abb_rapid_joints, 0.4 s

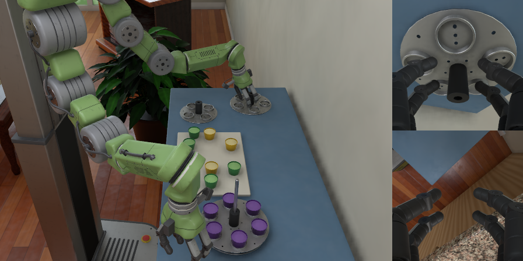R joints 41 2 50 62 116 153 108, 427 -494 183, 0 1 -100, 84 -55 0, 42, tips 19 -29 146, 18 29 147, -18 29 147, -18 -29 146. L joints 28 18 10 65 154 87 66, 571 458 33, 30 17 -94, -49 87 0, 53, tips 19 34 147, 18 -35 147, -18 -34 147, -18 34 147. Torso joints 815. Base. Camera 518 -1054 919, -9 81 -58, 99 12 0
T_ROB_R: MoveAbsJ [40.9,2.2,50.3,62.3,115.9,153.3,107.7], vmax, fine, tool0;
T_ROB_R: g_MoveTo 41.9;
T_ROB_R: Set_thumb [18.8,-28.7,146.5];
T_ROB_R: Set_index [18.4,29.2,146.8];
T_ROB_R: Set_middle [-18.4,29.2,146.7];
T_ROB_R: Set_ring [-18.4,-29.1,146.5];
T_ROB_L: MoveAbsJ [27.9,17.6,10.1,65.4,154.3,86.6,66.0], vmax, fine, tool0;
T_ROB_L: g_MoveTo 53.4;
T_ROB_L: Set_thumb [18.7,34.2,146.7];
T_ROB_L: Set_index [18.4,-35.2,146.8];
T_ROB_L: Set_middle [-18.4,-34.1,146.7];
T_ROB_L: Set_ring [-18.4,34.1,146.5];
Set_torso [815.0];
Set_base [0.0,0.0,0.0];

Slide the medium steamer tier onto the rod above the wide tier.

T_ROB_R: MoveAbsJ [40.9,2.2,50.5,62.2,115.8,153.4,107.7], vmax, fine, tool0;
T_ROB_R: Set_thumb [18.8,-29.3,146.4];
T_ROB_R: Set_index [18.4,30.0,146.7];
T_ROB_R: Set_middle [-18.4,29.3,146.6];
T_ROB_R: Set_ring [-18.4,-28.8,146.5];
T_ROB_L: MoveAbsJ [28.1,17.8,10.0,65.2,154.5,86.3,65.8], vmax, fine, tool0;
T_ROB_L: g_MoveTo 53.5;
T_ROB_L: Set_thumb [17.7,35.2,146.7];
T_ROB_L: Set_index [18.4,-35.1,146.7];
T_ROB_L: Set_middle [-18.4,-34.4,146.8];
T_ROB_L: Set_ring [-18.4,33.7,146.7];
